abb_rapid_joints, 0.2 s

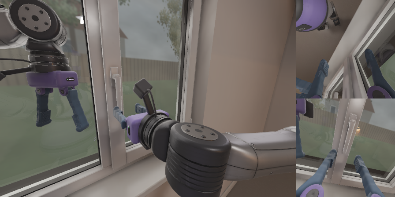R joints 100 12 -78 124 -161 69 84, 407 134 1325, 71 71 0, 71 -71 -1, 50. L joints -18 128 59 110 138 -105 53, 325 274 1312, 0 0 -100, 0 100 0, 100. Torso joints 284. Camera 131 19 1427, 95 20 -22, 21 -98 0
T_ROB_R: MoveAbsJ [100.4,12.4,-77.6,124.2,-161.2,68.9,84.1], vmax, fine, tool0;
T_ROB_R: g_MoveTo 49.8;
T_ROB_L: MoveAbsJ [-18.3,128.3,59.4,109.8,137.8,-104.8,52.6], vmax, fine, tool0;
T_ROB_L: g_MoveTo 100.0;
Set_torso [284.3];

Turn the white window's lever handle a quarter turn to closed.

T_ROB_R: MoveAbsJ [100.5,12.4,-77.5,124.3,-161.0,69.0,84.0], vmax, fine, tool0;
